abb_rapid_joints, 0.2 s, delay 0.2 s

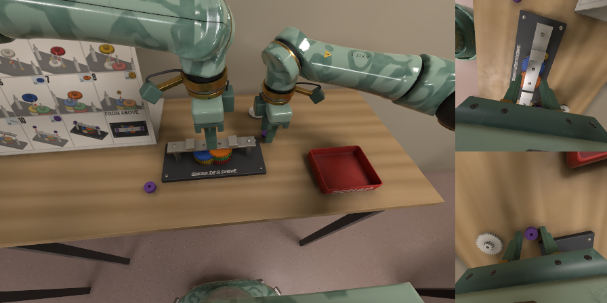R joints 97 34 -86 101 -132 111 120, 525 -142 17, 0 0 -100, -100 0 0, 37. L joints 124 14 -103 103 135 -94 24, 459 7 97, 0 0 -100, 100 1 0, 37. Torso joints 201. Base. Camera 202 -7 402, 57 -5 -82, -9 -100 0
T_ROB_R: MoveAbsJ [97.2,34.5,-85.7,101.2,-132.4,111.2,120.2], vmax, fine, tool0;
T_ROB_R: g_MoveTo 37.2;
T_ROB_L: MoveAbsJ [124.2,13.6,-102.6,102.6,135.1,-94.1,24.3], vmax, fine, tool0;
T_ROB_L: g_MoveTo 37.4;
Set_torso [200.7];
Set_base [0.0,0.0,0.0];

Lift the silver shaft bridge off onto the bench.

T_ROB_L: MoveAbsJ [123.7,13.5,-102.6,102.5,134.3,-93.8,24.2], vmax, fine, tool0;
Set_base [0.0,-0.1,0.0];
